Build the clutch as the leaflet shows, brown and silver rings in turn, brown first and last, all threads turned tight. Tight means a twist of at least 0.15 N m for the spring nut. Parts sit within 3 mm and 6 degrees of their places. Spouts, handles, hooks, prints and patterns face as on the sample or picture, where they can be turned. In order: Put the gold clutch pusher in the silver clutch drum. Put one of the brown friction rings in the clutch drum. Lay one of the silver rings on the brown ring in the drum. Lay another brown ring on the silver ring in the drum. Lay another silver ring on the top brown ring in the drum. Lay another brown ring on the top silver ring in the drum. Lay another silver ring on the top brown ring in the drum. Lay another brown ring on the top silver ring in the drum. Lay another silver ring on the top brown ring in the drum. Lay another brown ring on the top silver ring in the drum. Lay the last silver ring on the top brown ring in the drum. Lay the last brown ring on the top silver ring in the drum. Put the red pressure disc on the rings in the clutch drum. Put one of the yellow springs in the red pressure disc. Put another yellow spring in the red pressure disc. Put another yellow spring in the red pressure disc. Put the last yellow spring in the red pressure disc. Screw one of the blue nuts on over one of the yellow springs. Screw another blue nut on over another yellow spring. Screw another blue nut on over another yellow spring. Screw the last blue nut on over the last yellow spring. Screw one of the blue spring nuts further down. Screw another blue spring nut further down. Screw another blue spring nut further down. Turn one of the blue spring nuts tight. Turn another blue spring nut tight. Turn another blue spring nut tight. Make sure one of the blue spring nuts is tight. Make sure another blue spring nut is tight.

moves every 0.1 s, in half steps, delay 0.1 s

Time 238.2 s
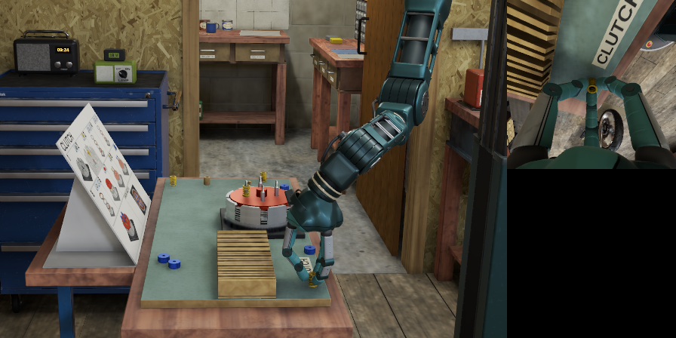C516 R532640564500600500600500494014t500486653i514508653m487507654e579570621

Rt500507496i490494494m511494493
Rt500511494i486492491m515491490
Rm514492491
hold
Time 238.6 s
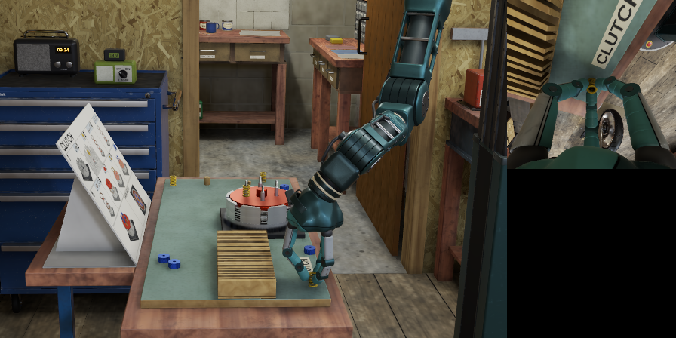C516 R532640565500600500600500494011t500486652i513507652m489507652e579570621

R500494500i488493493
R500484502
R498470508500502500500
R494458519500506500500
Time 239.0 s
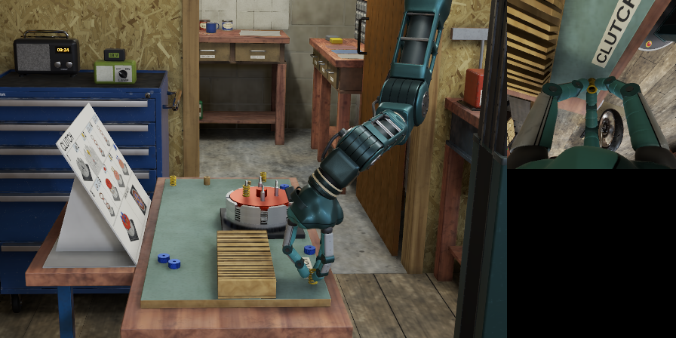C516 R532638565500600500600500494011t500486652i513507652m489507652e580570622

R487448540500514500500
R481444561502520500500
R475446583502526500500
R472452596500530500500
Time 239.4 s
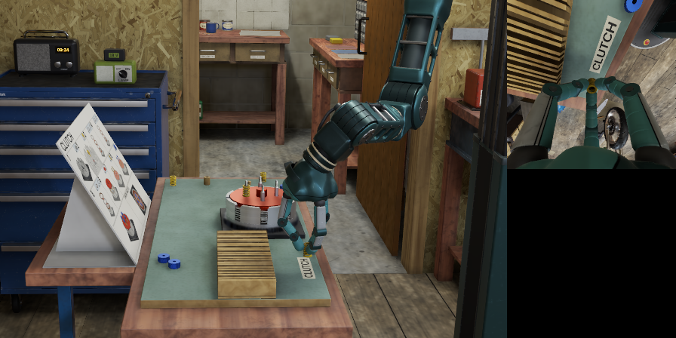C516 R529627574499600500599501483011t500486652i513507652m489507652e580573627

R470460604500534502500
R469466608502536502500
R466468611502536502500
R466468611500536502500i488492493m512492493
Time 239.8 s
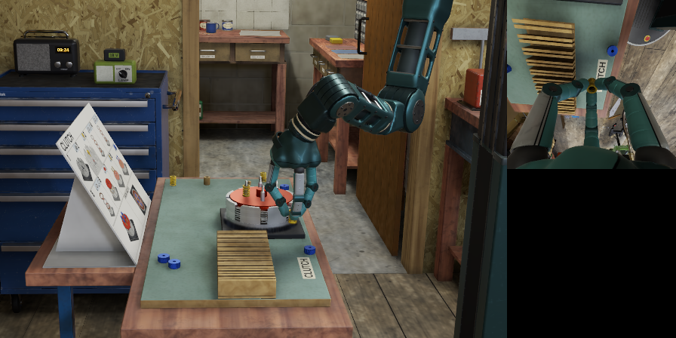C516 R523619596498600500592501460011t500486652i513507652m489507652e581577637

R468468612500538502500
R468470612500538502500
R470472614502538502500
R470474612502538502500
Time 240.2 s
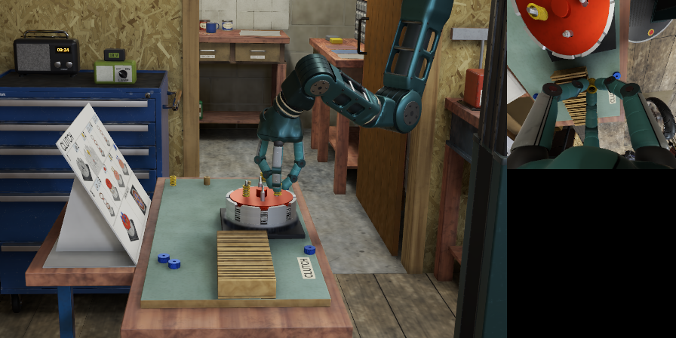C516 R516612619497600499577502437011t500486652i513507652m489507652e580579645

R471482610500538500500
R473490607500540498500
R477500597501538496500
R481508582501534496500
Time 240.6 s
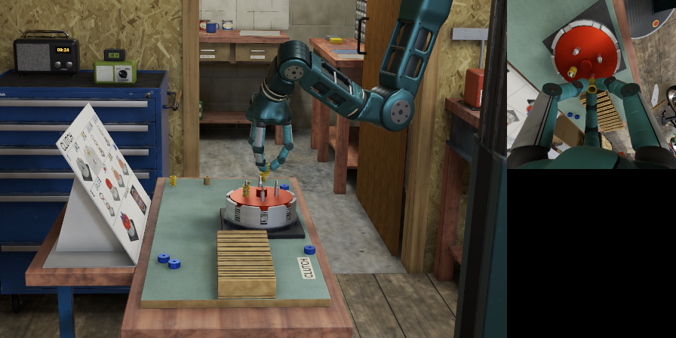C516 R510609642497600499557501418011t500486652i513507652m489507652e577579651

R486514556501526496500
R493514533501518496500
R497508514
R499504504502504498500i488492493m512492493
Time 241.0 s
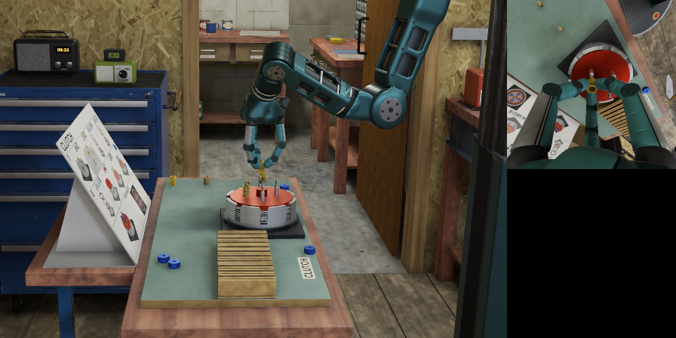C516 R508611653500600499542499409011t500486652i513507652m489507652e574579654

Ri488492493m512492493
R500500498i488492493m512492493
Ri488492493m512492493
R500502500i488492493m512492493
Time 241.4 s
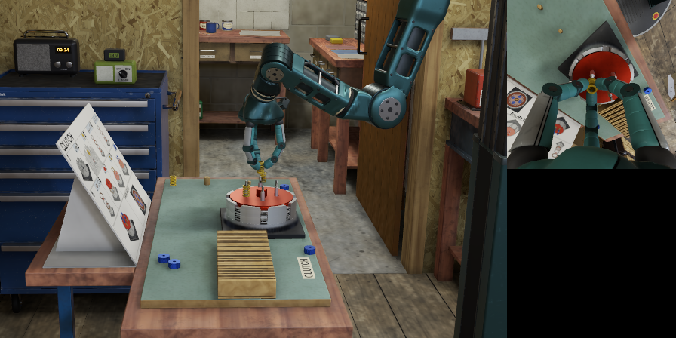C516 R508612653500600500541500409011t500486652i513507652m489507652e574579654

R500506500i488491493m512492493
R500516498i488491493m512492493
R500524498i488491493m512492493
R502530500i488491493m512492493
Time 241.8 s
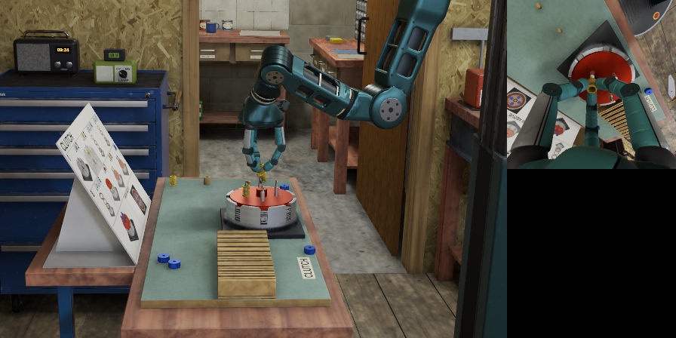C516 R508614653500600500541500409011t500486652i513507652m489507652e574579654

R500534500i488491493m512492493
R500530500i488491493m512492493
R500526500i488491493m512492493
R500518500i488491493m512492493
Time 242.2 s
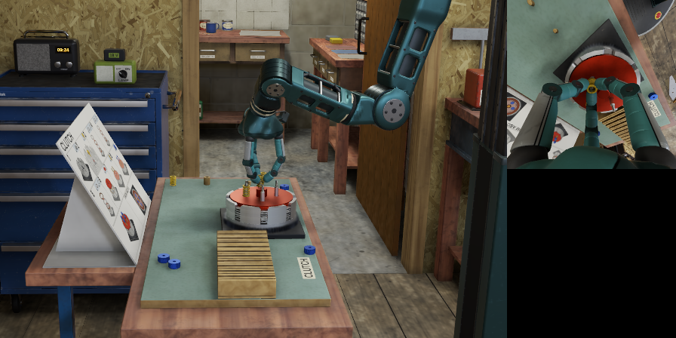C516 R508620653500600500541500409011t500486652i513507652m489507652e576579654

R500510500t500508496i491493495m509494495
Rt500503499i497498499m503498499
Rt500499500i501500500m499500500
Rt500498500i501501500
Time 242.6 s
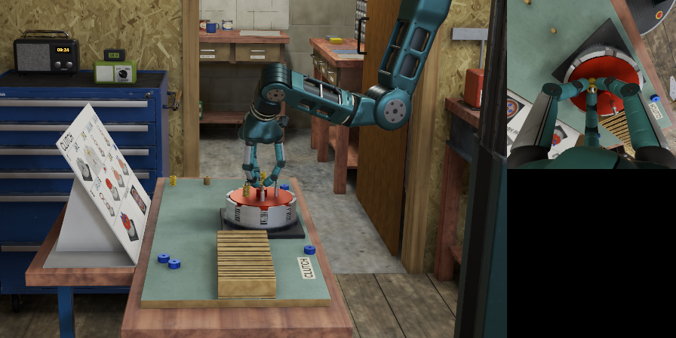C516 R508622653500600500541500409012t500486652i513508653m488507653e577580655

R500500500i501501499m499501499
Rt500498499i502501499m498501499
Rt500496500i504502500m496502500
Ri503502500m497502500
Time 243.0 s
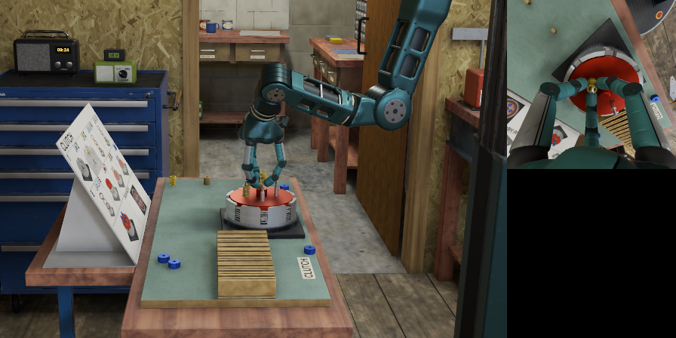C516 R508622653500600500541500409017t500484652i515509652m486508652e577580655

Ri501501500m497502500
hold
hold
Rm497502501
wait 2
R500498500m497502501
R500492500
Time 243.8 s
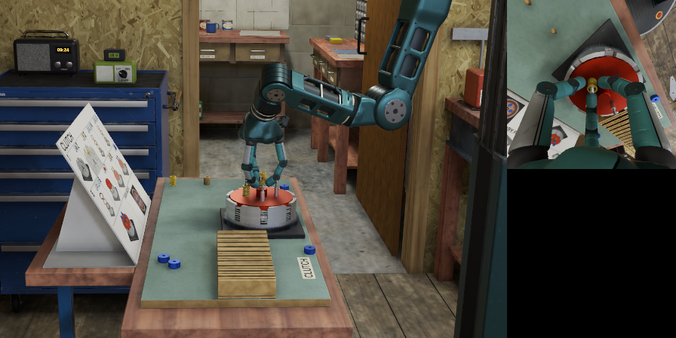C516 R508622653500600500541500409022t500480652i517510652m484509652e577580655

R500480500m497502501
R499466506500498500500
R499454524m501500500
R501448545498496500500t500497500i502501500m499500500
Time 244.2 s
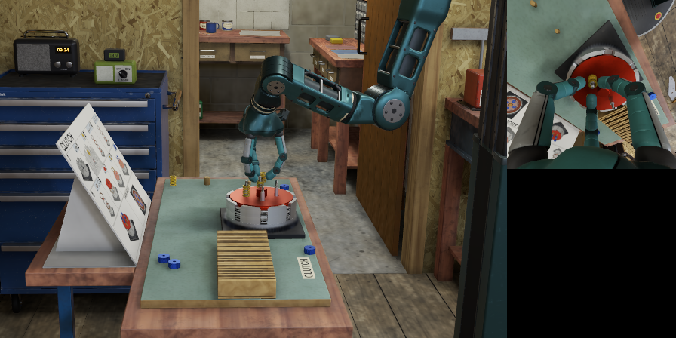C516 R508617653500600500542500409024t500480652i517510652m481511653e576579655

R503460574498494500500
R504476599500492500500t500498500
R504496615500490500500
R503508621500490498500
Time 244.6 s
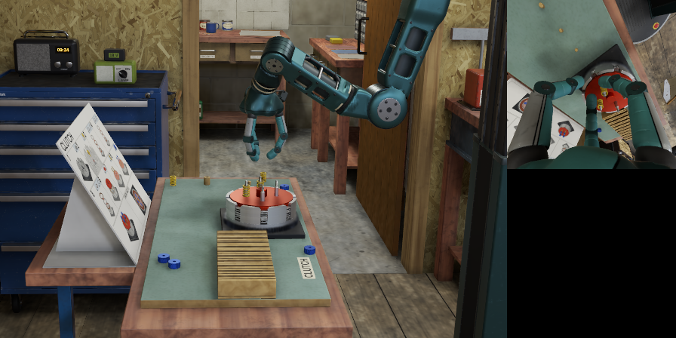C516 R509610670500600499546499411028t500478652i519511652m480511653e576580659

R505516624500490498500
R505520624502490500500
R505524622502490502500
R506528620502490502500
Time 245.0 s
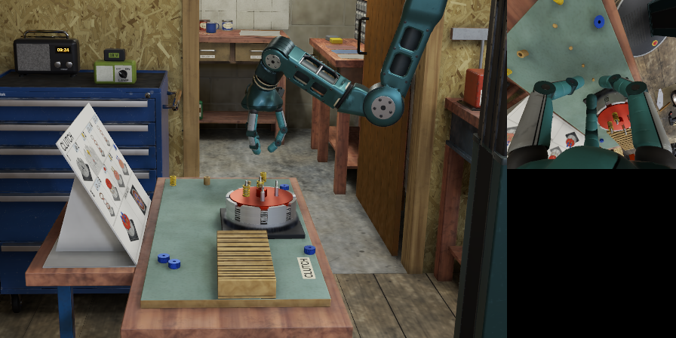C516 R510613696501600499553499415028t500478652i519511652m480511653e578580666

R506534618502492502500
R506542609502492500500
R505550593502494500500
R503552574502494502500
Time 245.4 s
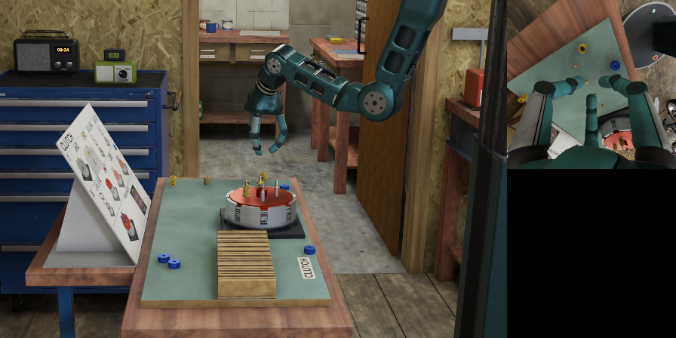C516 R511621719501600499558499418028t500478652i519511652m480511653e577579674

R502546547502496502500
R501534527
R499518512
hold
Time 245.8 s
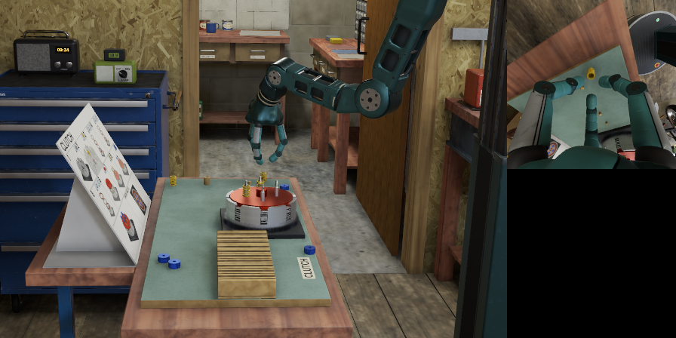C516 R511629729500600499560499420028t500478652i519511652m480511653e576578678

hold
hold
hold
R500506498
R500512498
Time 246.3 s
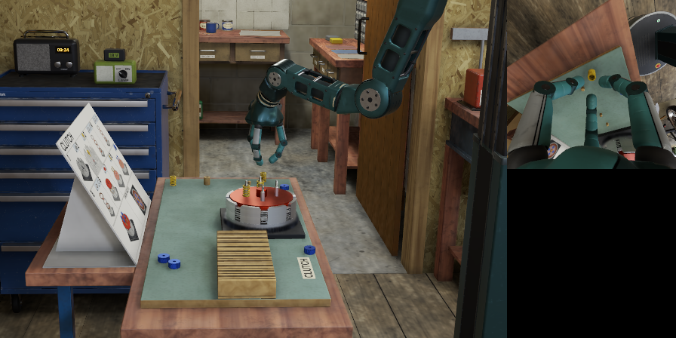C516 R511630729500600500559500420028t500478652i519511652m480511653e576578678

R500524500
R500532500
R500534500
R500532500t500503500i498499501m503498500
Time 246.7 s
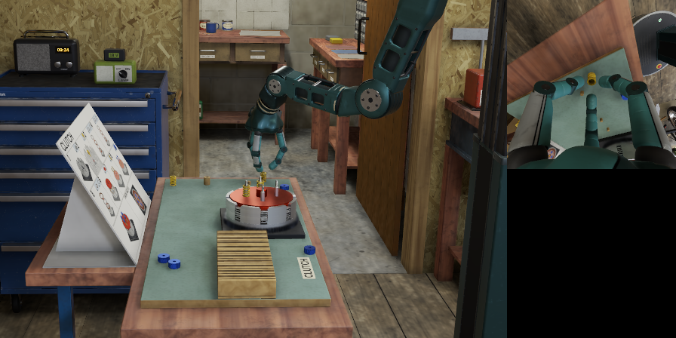C516 R511635729500600500559500420028t500478652i519511652m480511653e577578678

R500524500t500505500i497498501m505497500
R500516500t500505500i496498500
Rt500505500i495497500m505497500
Rt500505500i495497500m505497500
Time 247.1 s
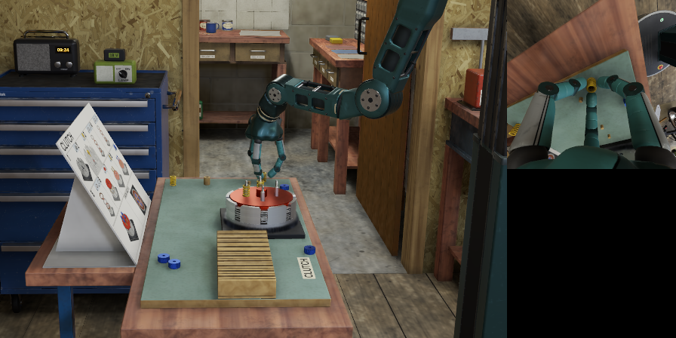C516 R511640729500600500559500420020t500483652i516509653m484509653e577578678

Rt500505500i495497500m505497500
Rt500505500i495497500m505497500
Rt500503498i495497497m505497497
Rt500507496i490494494m510494494
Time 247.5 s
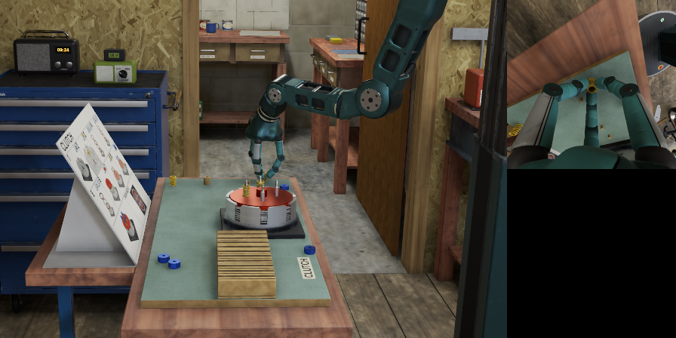C516 R511639729500600500559500420013t500486653i513508654m487507654e577578678

Rt500511494i485491490m515491490
Rt500511494
Ri486492492
R500494500
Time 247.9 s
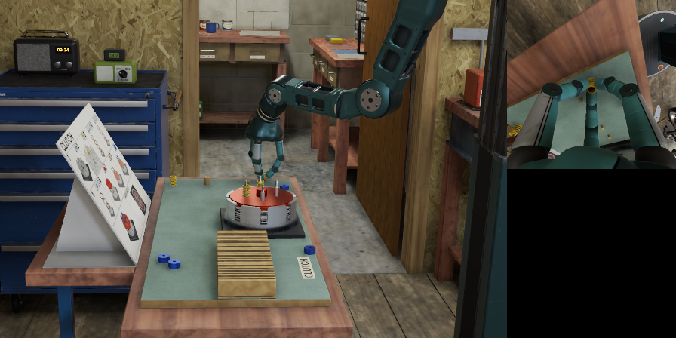C516 R511640729500600500559500420011t500487652i512507652m488507653e577578678

R498486498500498500500
R498470489
R499456477500496500500
R499444457502492498500
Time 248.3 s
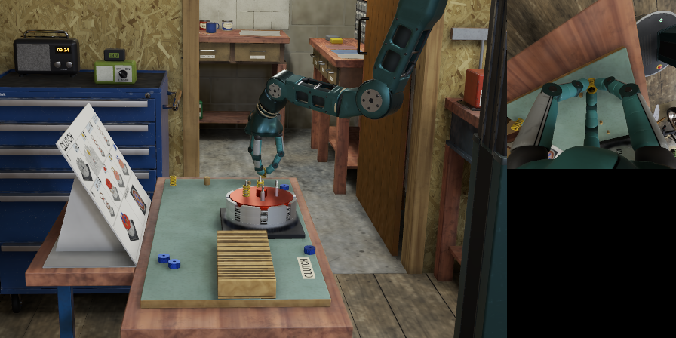C516 R511635727500600500560500420011t500487652i512507653m488507653e577578677

R499442434500488498500
R498444412500484498500
R497452395498482498500
R495458387498480498500
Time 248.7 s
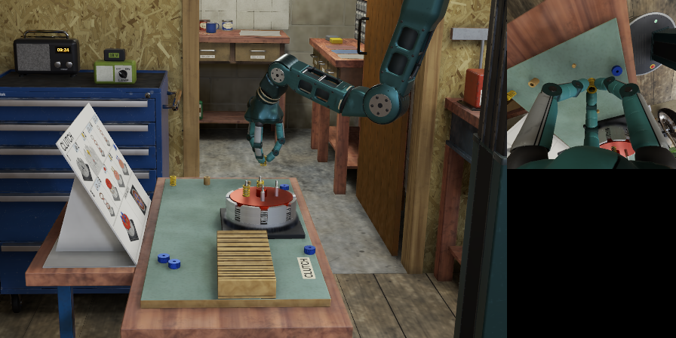C516 R511624713500600501568501426011t500487652i512507653m488507653e580580672

R496462385498480498500
R496464383498480498500
R496464381498480500500
R497466379498478500500
